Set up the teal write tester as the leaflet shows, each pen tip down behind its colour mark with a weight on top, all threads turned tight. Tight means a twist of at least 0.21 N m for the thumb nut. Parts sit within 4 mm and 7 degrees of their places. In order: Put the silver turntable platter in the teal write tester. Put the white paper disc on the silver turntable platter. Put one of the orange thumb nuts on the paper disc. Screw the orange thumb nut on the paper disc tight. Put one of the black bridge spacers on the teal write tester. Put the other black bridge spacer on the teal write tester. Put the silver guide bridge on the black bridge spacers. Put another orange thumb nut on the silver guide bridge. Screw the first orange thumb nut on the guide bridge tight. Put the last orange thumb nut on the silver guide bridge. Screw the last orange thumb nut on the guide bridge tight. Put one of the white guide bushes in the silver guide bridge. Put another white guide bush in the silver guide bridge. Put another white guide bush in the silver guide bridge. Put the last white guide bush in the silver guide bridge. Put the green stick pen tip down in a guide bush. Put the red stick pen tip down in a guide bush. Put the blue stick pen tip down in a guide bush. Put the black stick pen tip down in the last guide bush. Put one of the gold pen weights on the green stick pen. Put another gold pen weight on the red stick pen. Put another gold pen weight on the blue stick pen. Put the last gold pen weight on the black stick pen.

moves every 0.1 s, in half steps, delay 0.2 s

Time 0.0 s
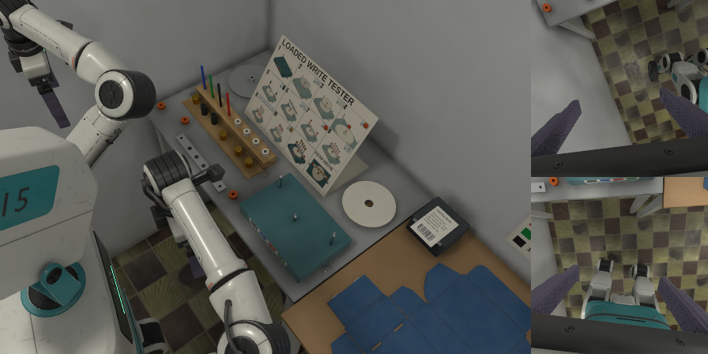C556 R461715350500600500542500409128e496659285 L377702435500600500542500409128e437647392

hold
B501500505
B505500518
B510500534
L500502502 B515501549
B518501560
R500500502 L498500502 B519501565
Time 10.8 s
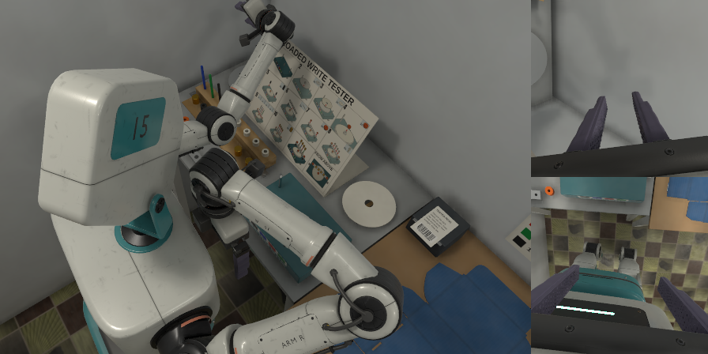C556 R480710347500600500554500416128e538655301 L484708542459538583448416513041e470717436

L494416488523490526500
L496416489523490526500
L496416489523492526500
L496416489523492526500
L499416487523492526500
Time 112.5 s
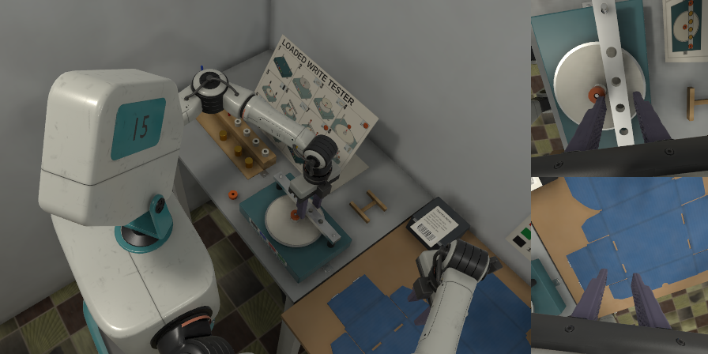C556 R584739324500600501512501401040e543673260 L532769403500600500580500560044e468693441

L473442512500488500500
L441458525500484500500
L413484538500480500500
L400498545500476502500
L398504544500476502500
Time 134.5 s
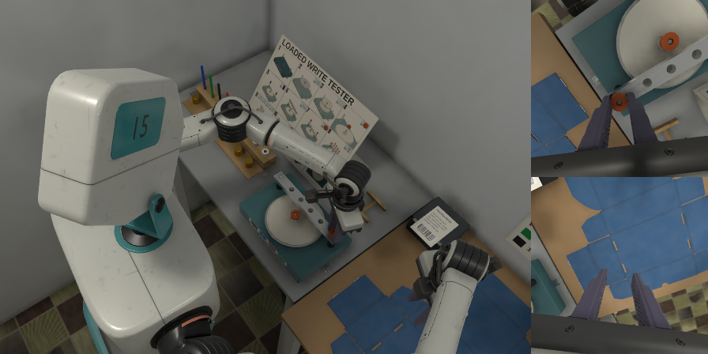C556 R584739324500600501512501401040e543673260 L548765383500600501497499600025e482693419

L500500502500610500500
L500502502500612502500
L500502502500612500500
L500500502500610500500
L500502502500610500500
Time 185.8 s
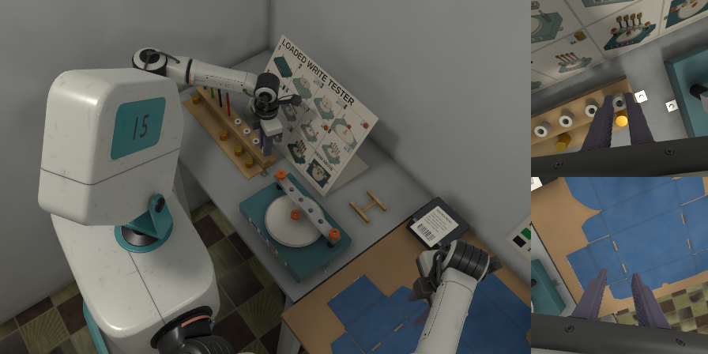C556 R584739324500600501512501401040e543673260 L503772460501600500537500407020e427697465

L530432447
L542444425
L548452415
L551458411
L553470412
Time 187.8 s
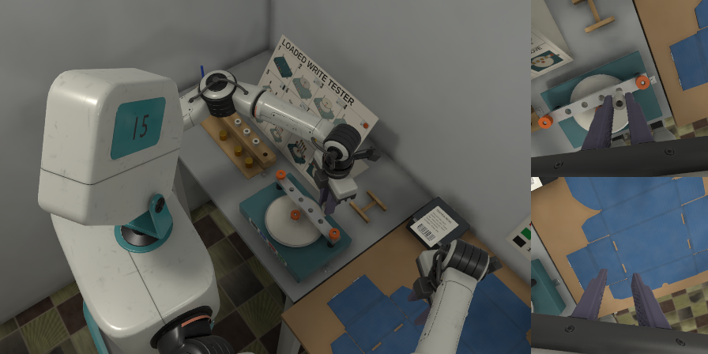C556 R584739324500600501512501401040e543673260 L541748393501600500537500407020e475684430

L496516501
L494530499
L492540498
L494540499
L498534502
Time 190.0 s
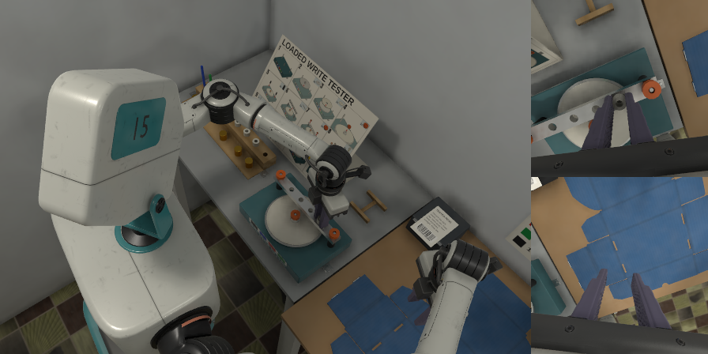C556 R584739324500600501512501401040e543673260 L540765393501600500537500407019e475693432

L498496502500500500516
hold
hold
hold
hold
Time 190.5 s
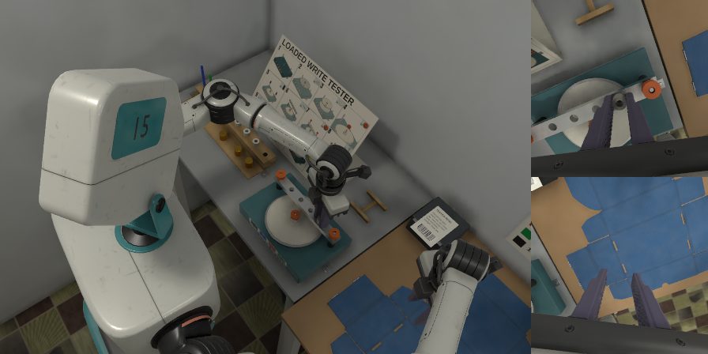C556 R584739324500600501512501401040e543673260 L539765393501600500537500407035e475693432

hold
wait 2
L500488498
L500476502
L492458517500498500500
L479448536500496500500
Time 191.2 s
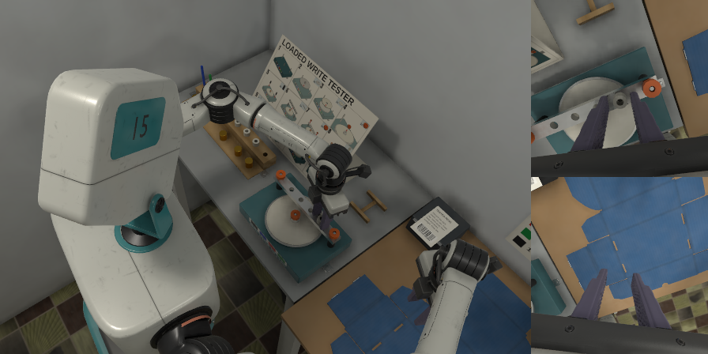C556 R584739324500600501512501401040e543673260 L539763393501600500537500407035e475692432

L463458561500494500500
L450476583500492502500
L446488594500490502500
L445494596500490500500e430492562
L443498596500492500500
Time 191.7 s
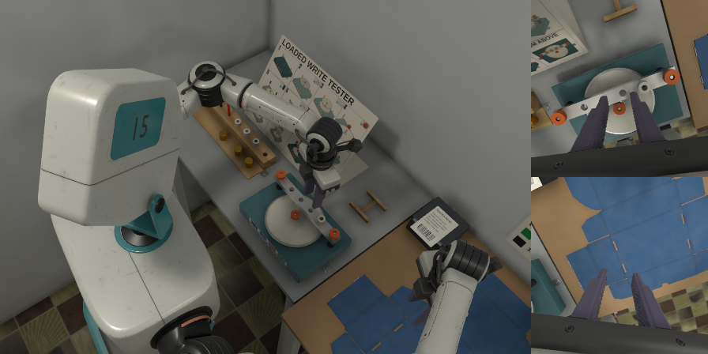C556 R584739324500600501512501401040e543673260 L531753408501600500542500409035e462687446

L444500594500492502500
L446506594502492502500
L446510594502492502500
L446518594500490502500
L446528592500490500500
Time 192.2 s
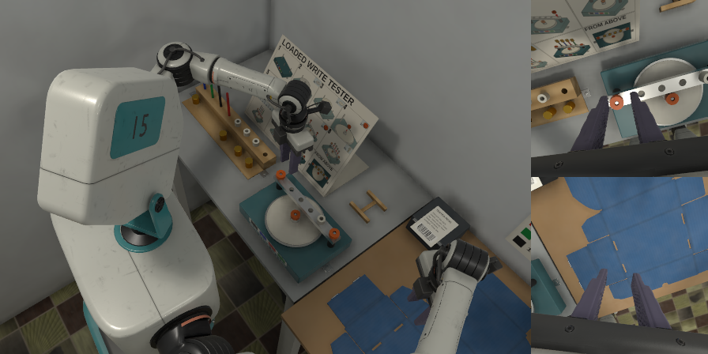C556 R584739324500600501512501401040e543673260 L515754434501600500549500413035e442688460

L449540589502490500500
L450546583502492500500
L455548580500492500500e448516513
L456546574500492500500e457510509
L469534556502494500500e470512505
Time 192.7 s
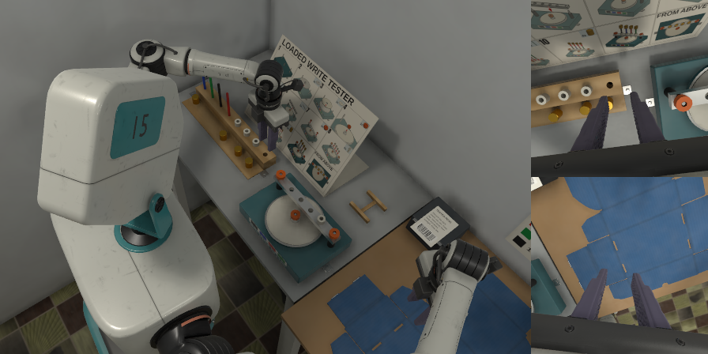C556 R584739324500600501512501401040e543672260 L501763459501600500557500418035e424694466

L480520534502496500500e485508503
L490510516
hold
hold
hold
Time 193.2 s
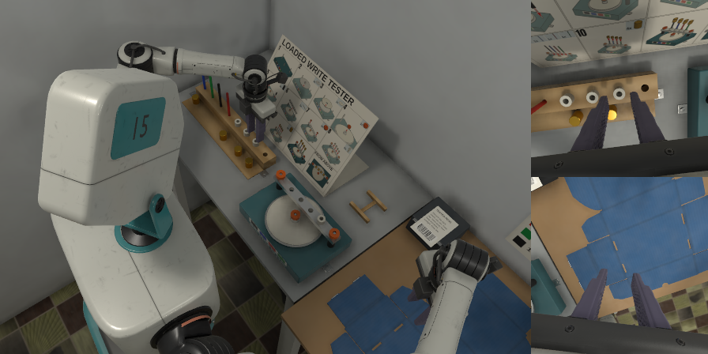C556 R584739324500600501512501401040e543673260 L495770470501600500560500420035e420695466

L502510500
L502524500
L502538500
L502542500
L502534500498500500500
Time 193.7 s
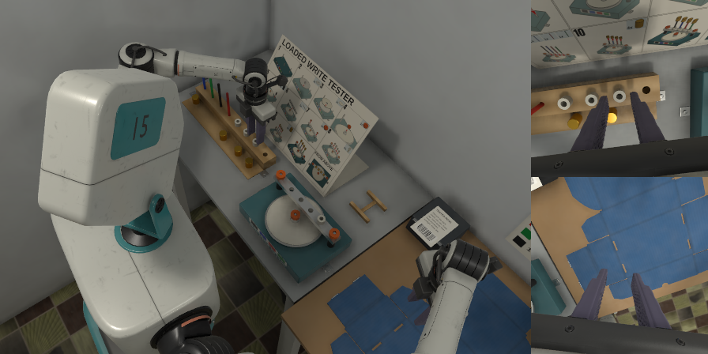C556 R584739324500600501512501401040e543673260 L495775470500600500560500420035e420697466

L500522500
L500510500500500500500
hold
hold
L500500500500500500464
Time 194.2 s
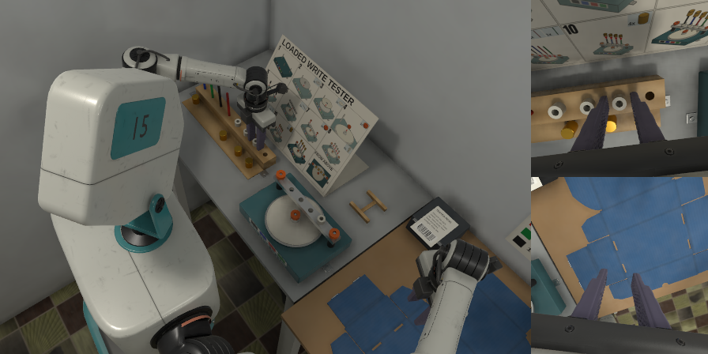C556 R584739324500600501512501401040e543673260 L495780470500600500560500420035e421699466

hold
hold
hold
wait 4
L500488500
L500474500
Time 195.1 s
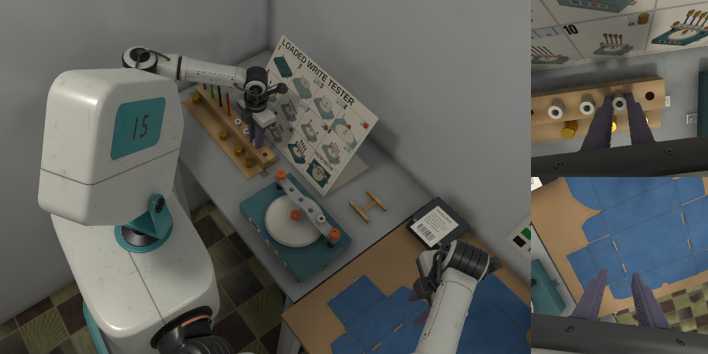C556 R584739324500600501512501401040e543673260 L495780470500600500560500420021e421699466

L500452500
L500434498
L507422489500496500500
L516422473500490502500
L531436446500482502500
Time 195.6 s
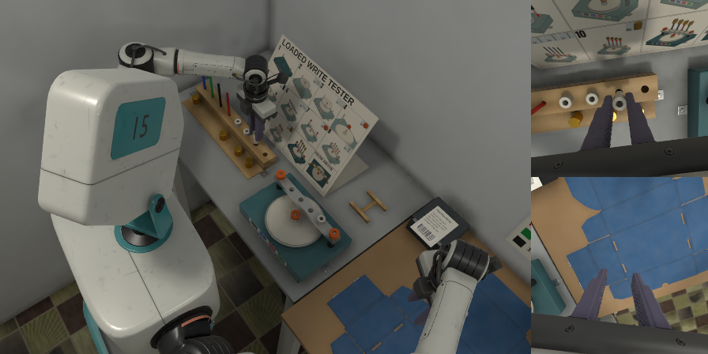C556 R584739324500600501512501401040e543673260 L496766469501600500561499421021e420694466

L544452424500474500500e550474489
L551464411500470500500e557474484
L552474407500468500500
L552478405500468500500
L554478406498468500500
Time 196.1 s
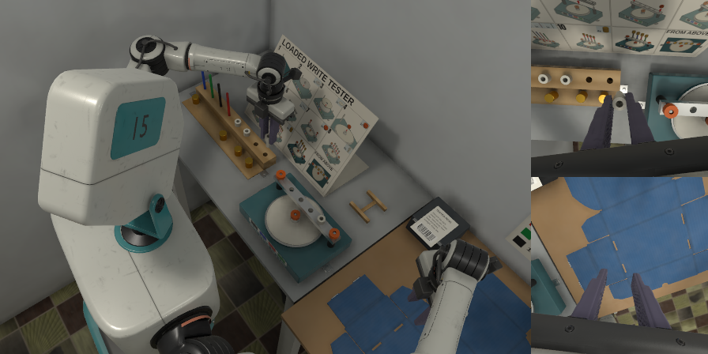C556 R584739324500600500512500401040e543673260 L507753449500600501578501437021e434688463

L554482406498468500500
L554486406498468500500
L554488406498468498500
L554492406500468498500e567484450
L553498410500470500500e566486443
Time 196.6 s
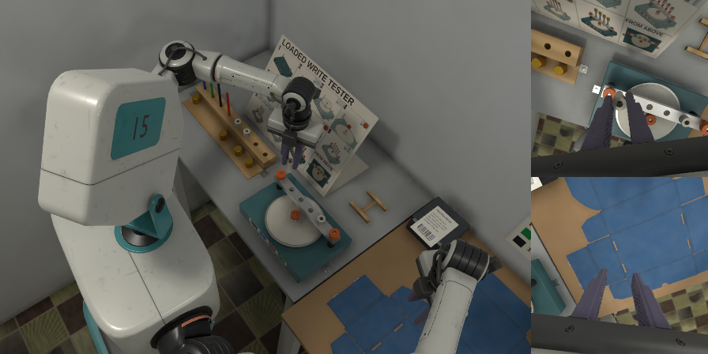C556 R584739324500600500512500401040e543673260 L522748423500600500593500464021e453684452

L548500415500472500500
L537500437500480498500
L523498460498488498500
L510500484498494498500
L503500495
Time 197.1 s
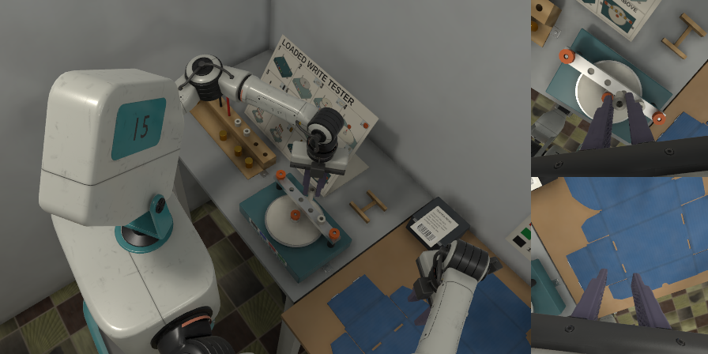C556 R584739324500600501512501401040e543673260 L533748403500600500599500485021e468682439

hold
hold
L498510500
L498524498
L499538496
L499546496
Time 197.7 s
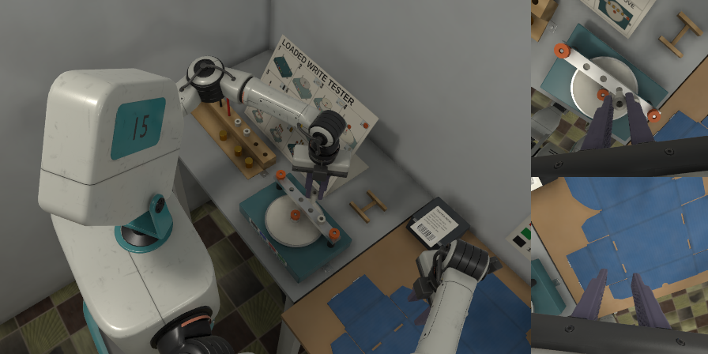C556 R584739324500600501512501401040e543673260 L534749402500600500599500486021e468683439

L498544498
L498540500
L500536500
L500542500
L500554500
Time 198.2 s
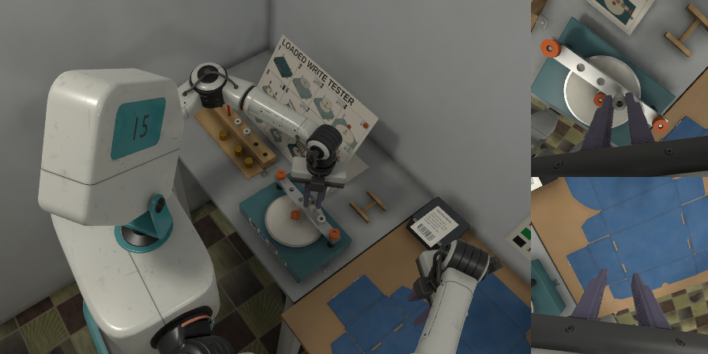C556 R583739324500600501512501401040e543673260 L533759401501600500599499486021e469688440

L500562502
L500558502
L500548502
hold
hold
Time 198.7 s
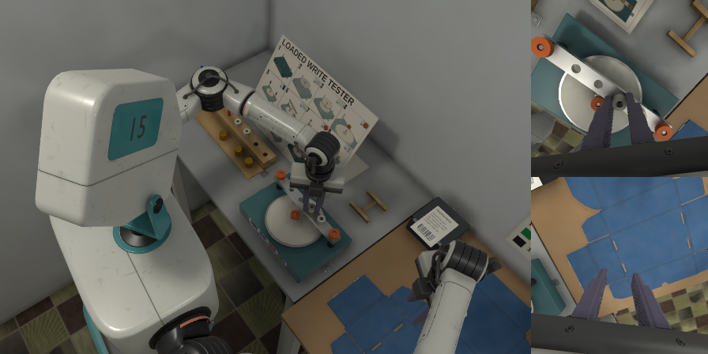C556 R583739324500600501512501401040e543673260 L534765401501600500599499486021e469691440

L500522502
L500514502
L500504502
L500498502
L500496502
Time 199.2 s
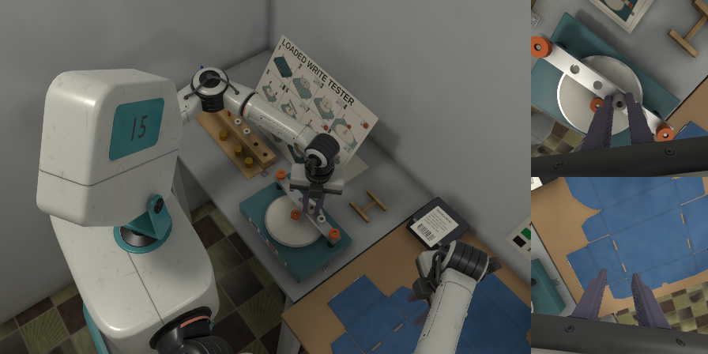C556 R583739324500600501512501401040e543673260 L534766401501600500599499486021e469691440

hold
hold
L500496502500500500515
hold
hold
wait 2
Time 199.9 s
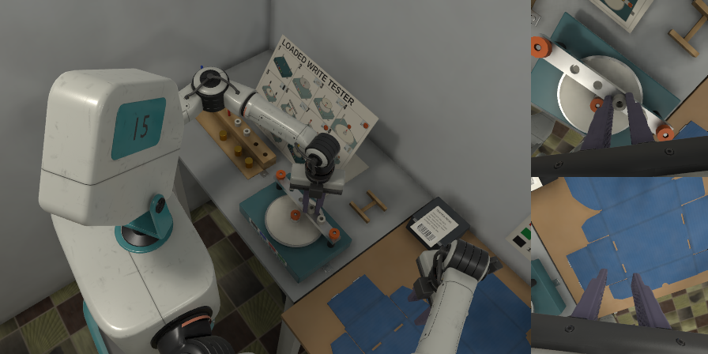C556 R584739324500600501512501401040e543673260 L534766401501600500599499485024e469691440

hold
hold
hold
L498490500
L500478502
L501462515
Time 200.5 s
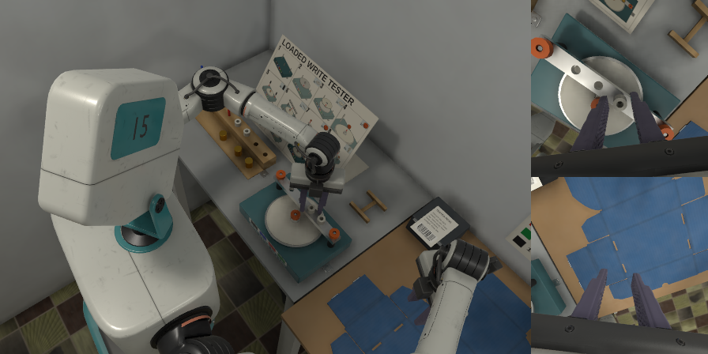C556 R584739324500600501512501401040e543673260 L533764402501600500599499485036e469690440

L501452531
L498458561
L490474588
L476486597
L460492593e444492547
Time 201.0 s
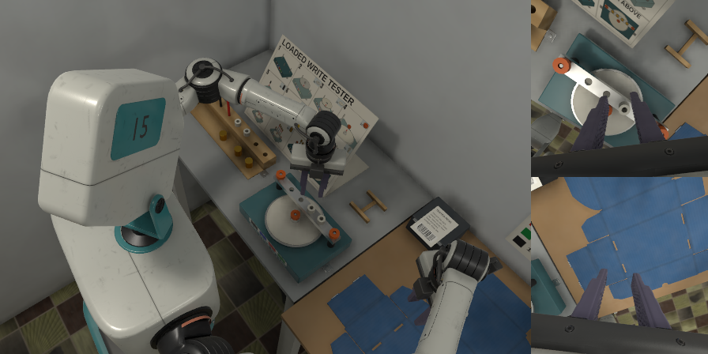C556 R584739324500600501512501401040e543673260 L533754414501600500599499486036e463686445

L449496589
L442500585
L440502585
L440502583
L440506583
